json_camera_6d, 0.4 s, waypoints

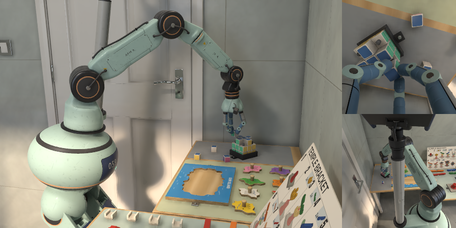R 271 73 1518, 7 96 28, -86 -9 50, 15, tips 0 -20 146, 5 3 146, -17 11 146. Base. Camera 1277, -2 -97 -24
{"arm": {"position": [0.271, 0.073, 1.518], "rotation": [-0.504, 0.274, -0.819, -0.861, -0.087, 0.501], "gripper": 0.015, "thumb": [0.000, -0.020, 0.146], "index": [0.005, 0.003, 0.146], "middle": [-0.017, 0.011, 0.146]}, "base": [0.000, 0.000, 0.000]}

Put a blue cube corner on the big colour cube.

{"arm": {"position": [0.277, 0.080, 1.529], "rotation": [-0.503, 0.270, -0.821, -0.862, -0.091, 0.498], "gripper": 0.000, "thumb": [0.000, -0.011, 0.142], "index": [-0.001, -0.001, 0.142], "middle": [-0.006, 0.002, 0.140]}, "base": [0.000, 0.000, 0.000]}
